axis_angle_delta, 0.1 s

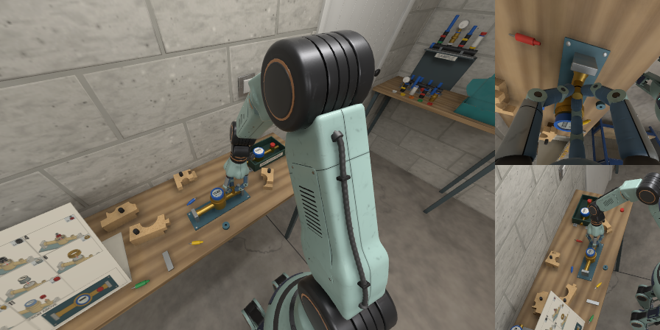R 420 -37 73, 1 20 -98, -97 25 4, 13, tips 0 -14 146, 11 8 145, -14 6 147. Base. Camera 39 164 655, 56 -40 -73, -58 -81 0

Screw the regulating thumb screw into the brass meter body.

position: -0.1 0.0 0.0; rotation: 0.00 0.00 1.00 1.5; gripper: 1.5; thumb: 0.0 -0.2 0.0; index: 0.2 0.1 0.0; middle: -0.2 0.1 0.0
base: 0.0 0.0 0.0
